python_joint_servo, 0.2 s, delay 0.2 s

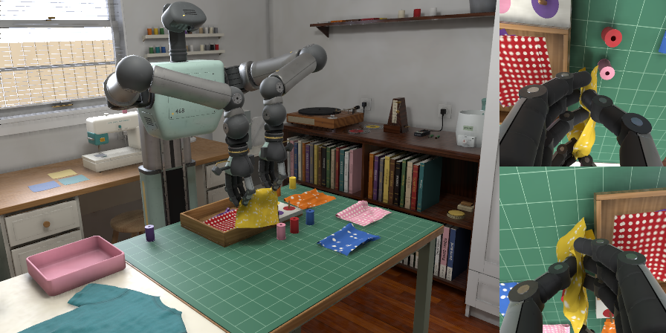R joints 106 19 -112 104 -68 11 -12, 495 -54 151, -1 5 -100, -100 -10 0, 0, tips 0 -12 145, 23 0 145, 0 6 147, -23 1 145. L joints 107 24 -111 109 -69 10 -1, 487 77 166, 1 -6 -100, 99 10 0, 0, tips 0 8 145, 23 -1 145, 0 -9 148, -23 2 145. Torso joints 755. Base. Camera 1569 -821 624, -77 58 -27, 60 80 -4
right.servo_j([1.845, 0.340, -1.958, 1.811, -1.178, 0.189, -0.207])
right.gripper.move(0.000)
right.move_thumb(0.000, -0.012, 0.145)
right.move_index(0.023, 0.000, 0.145)
right.move_middle(0.000, 0.006, 0.147)
right.move_ring(-0.023, 0.001, 0.145)
left.servo_j([1.871, 0.427, -1.936, 1.897, -1.199, 0.177, -0.010])
left.gripper.move(0.000)
left.move_thumb(0.000, 0.008, 0.145)
left.move_index(0.023, -0.001, 0.145)
left.move_middle(0.000, -0.009, 0.148)
left.move_ring(-0.023, 0.002, 0.145)
torso.move(0.755)
base.move(0.000, 0.000, 0.000)

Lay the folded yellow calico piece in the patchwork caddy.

right.servo_j([1.815, 0.355, -1.963, 1.873, -1.165, 0.133, -0.165])
right.move_thumb(0.000, -0.004, 0.142)
right.move_middle(0.000, -0.002, 0.144)
right.move_ring(-0.023, 0.000, 0.145)
left.servo_j([1.840, 0.437, -1.936, 1.975, -1.189, 0.117, 0.052])
left.move_thumb(0.000, 0.000, 0.141)
left.move_middle(0.000, 0.000, 0.145)
